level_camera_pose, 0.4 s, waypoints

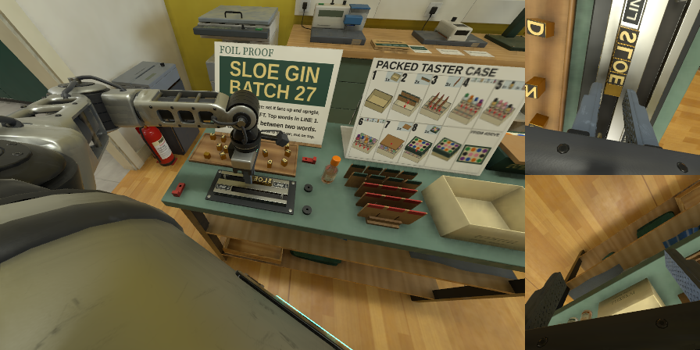R 418 197 -43, 0 100 0, -85 0 52, 110. L -37 403 314, 0 100 0, -19 0 -98, 25. Base. Head 31 52. Camera 453, 0 79 62, 100 0 0
R604549239500600500415500552110 L491601328500600500481500402025 B500500500 E500500

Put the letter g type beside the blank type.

L487596334500600500530500405025
